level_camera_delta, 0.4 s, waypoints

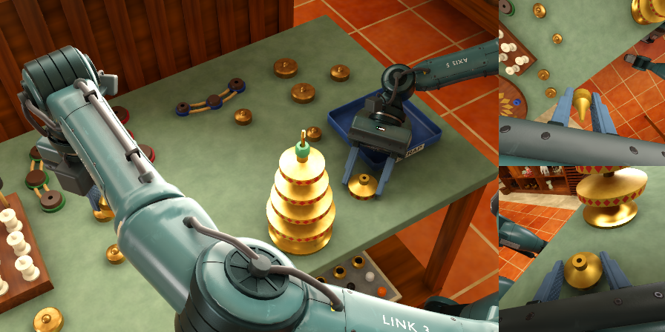R 172 875 674, -37 50 -78, -90 0 43, 55. L -209 596 439, 1 100 0, 92 -1 -39, 27. Base. Camera 891, -4 77 64, 100 5 0

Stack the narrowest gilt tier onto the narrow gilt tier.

R499475499500500500490 L500500500500500500473 B500500500
